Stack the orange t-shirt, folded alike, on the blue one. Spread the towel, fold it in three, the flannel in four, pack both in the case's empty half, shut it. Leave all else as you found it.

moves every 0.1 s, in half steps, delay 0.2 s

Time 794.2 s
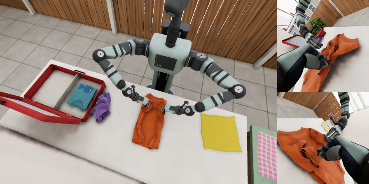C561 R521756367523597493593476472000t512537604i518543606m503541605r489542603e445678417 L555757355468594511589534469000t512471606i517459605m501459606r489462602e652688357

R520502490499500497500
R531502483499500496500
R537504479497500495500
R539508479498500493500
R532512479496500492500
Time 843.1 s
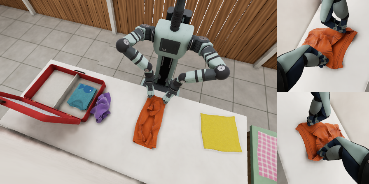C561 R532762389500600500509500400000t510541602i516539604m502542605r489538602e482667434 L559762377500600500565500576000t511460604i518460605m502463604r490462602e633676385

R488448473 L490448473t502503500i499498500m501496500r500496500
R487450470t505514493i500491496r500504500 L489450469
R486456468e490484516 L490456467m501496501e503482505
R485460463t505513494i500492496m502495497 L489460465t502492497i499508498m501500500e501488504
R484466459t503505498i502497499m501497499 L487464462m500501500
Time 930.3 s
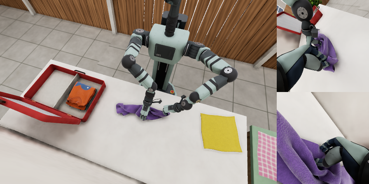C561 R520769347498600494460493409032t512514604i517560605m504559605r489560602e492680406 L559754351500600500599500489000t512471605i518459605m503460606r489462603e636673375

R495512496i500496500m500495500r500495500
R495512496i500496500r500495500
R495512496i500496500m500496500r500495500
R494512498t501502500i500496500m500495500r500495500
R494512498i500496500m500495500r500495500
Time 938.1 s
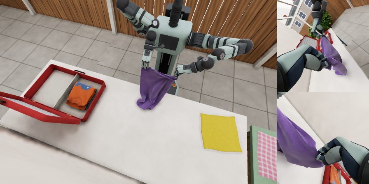C561 R523696413493597475472474408002t513523604i518538604m503538605r489539602e487631485 L572696399474597503596526488000t512471605i518459605m503459607r490461602e669661425

B453502500
B466501500
B479501500
hold
hold
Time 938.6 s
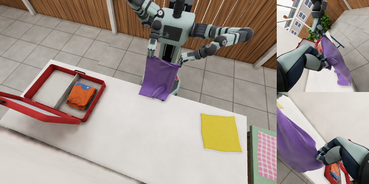C561 R532696434493596475472474408002t513523604i518538604m503538605r489539602e495631505 L580696420474597503596526489000t512471605i518459605m503459607r490461602e677661445

hold
hold
hold
hold
hold
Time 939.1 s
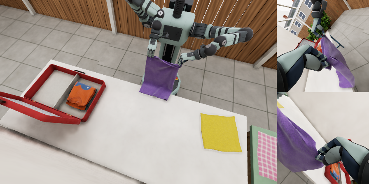C561 R531696433493597475472474407002t513523604i518538604m503538605r489539602e495631505 L580697419475597503596526489000t512471605i518459605m503459607r490461602e677661445

hold
R499502502 L499502502
hold
hold
hold
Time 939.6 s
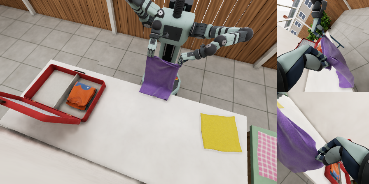C561 R531696433493597475472474407002t513523604i518538604m503538605r489539602e495631505 L580697419475597503596526489000t512471605i518459605m503459607r490461602e677661445

hold
hold
hold
L501500503
hold
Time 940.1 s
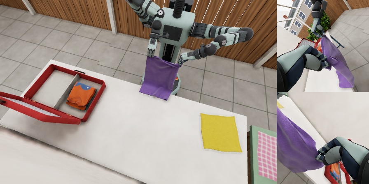C561 R531696433493597475472474407002t513523604i518538604m503538605r489539602e495631505 L580697419475597503596526489000t512471605i518459605m503459607r490461602e677661445

hold
hold
hold
hold
hold
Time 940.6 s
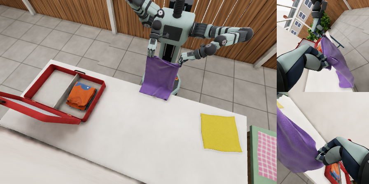C561 R531697433493597475472474407002t513523604i518538604m503538605r489539602e495631505 L580696419475597503596526489000t512471605i518459605m503459607r490461602e677661445

hold
hold
R499498504 L501498503
R501484504496500501500 L501484503501500504500
R500466506491500501500 L503466503501500509500
R499446508488500504500 L505446504500500513500
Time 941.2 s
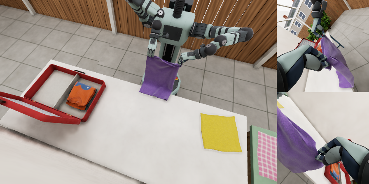C561 R531695433493596474472473408002t513524604i518538604m503538605r489539602e495631506 L580695419474596504596527489000t512471605i518459605m503459607r490461602e678661445

R501434509485500506500t503528489 L504434506501500515500
R501430509484500505500 L504430506501500515500
R499432508484500505500 L505430504501500515500
R499436508486500504500 L505436504501500515500
R499444508486500504500 L504442506502500513500
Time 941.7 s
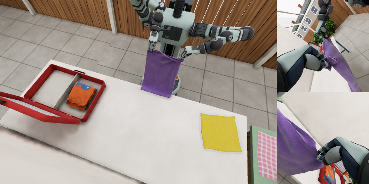C561 R531679434489592463474461412002t513524604i518539604m503538606r489539602e496627515 L581679419461592505592539489000t512471605i518459605m503459607r490462602e680661448

R499456508489500503500e501498517 L505456504501500511500
R498468506492502504500 L503468503501500509500
R499484504 L501484503
hold
hold
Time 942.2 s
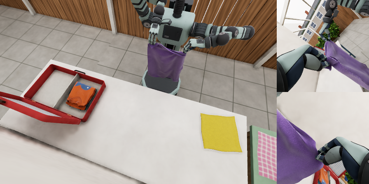C561 R531668435486588455474453415002t513524604i518539604m503538606r489539602e497626520 L581668420453588506588547490000t512471605i518459605m503458607r490462602e681661449

hold
L499502502
hold
hold
hold
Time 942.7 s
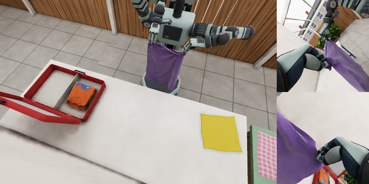C561 R531668435486588455474453415002t513524604i518539604m503538606r489539602e497626520 L581668420453588506588547490000t512471605i518459605m503458607r490462602e681661449

hold
hold
hold
hold
hold
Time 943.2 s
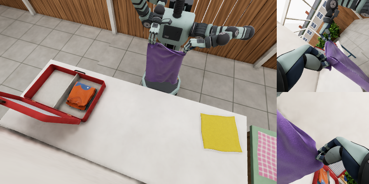C561 R531668435486588455474453415002t513524604i518539604m503538606r489539602e497626520 L581668420453588506588547490000t512471605i518459605m503458607r490462602e681661449

hold
hold
hold
hold
hold
